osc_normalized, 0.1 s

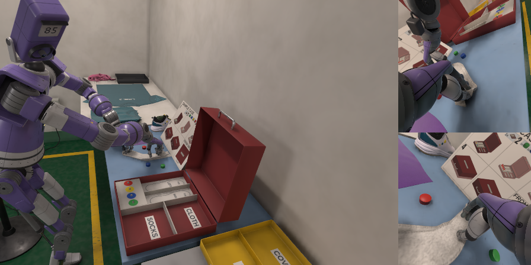R 564 78 20, 0 0 -100, 89 45 -1, 34, tips 15 22 124, 24 71 125, 6 71 125, -10 40 66. L 407 138 17, 6 -5 -100, -74 67 -7, 0, tips 14 -36 126, 24 -50 126, 6 -53 125, -10 -40 66. Base. Camera 351 -1182 806, 32 84 -44, 95 -31 10

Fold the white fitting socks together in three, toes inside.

[0.000, 0.000, 0.000, 0.000, 0.000, 0.000, 0.30, 0.000, 0.000, 0.000, 0.000, 0.000, 0.000, 0.000, 0.000, 0.000, 0.000, 0.000, 0.000, 0.001, -0.001, -0.003, 0.000, 0.000, 0.000, 0.99, -0.001, 0.011, 0.001, 0.000, 0.000, 0.000, 0.000, 0.010, 0.001, 0.000, 0.000, 0.000, 0.000, 0.000, 0.000]
